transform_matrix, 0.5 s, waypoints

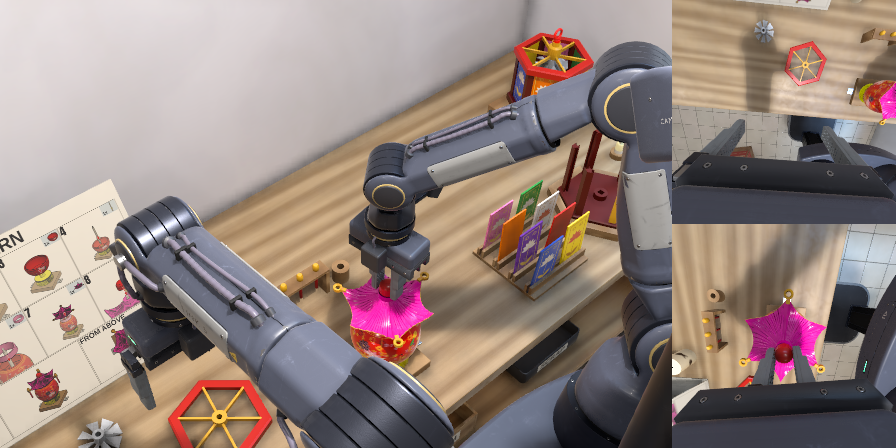R 404 -22 200, 0 -1 -100, -99 -17 0, 24. L 377 321 341, 0 0 -100, 0 -100 0, 110. Base. Camera -161 541 1160, 53 -44 -72, -64 -77 -1
right matrix: 0.167 -0.986 0.001 0.404 -0.986 -0.167 -0.014 -0.022 0.014 0.002 -1.000 0.200; gripper: 0.024
left matrix: 1.000 0.000 -0.002 0.377 0.000 -1.000 0.001 0.321 -0.002 -0.001 -1.000 0.341; gripper: 0.110
base: 0.000 0.000 0.000

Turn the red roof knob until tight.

right matrix: -0.062 -0.998 0.003 0.405 -0.998 0.062 -0.008 -0.022 0.008 -0.003 -1.000 0.200; gripper: 0.034
left matrix: 1.000 0.000 -0.003 0.377 0.000 -1.000 0.000 0.322 -0.003 0.000 -1.000 0.341
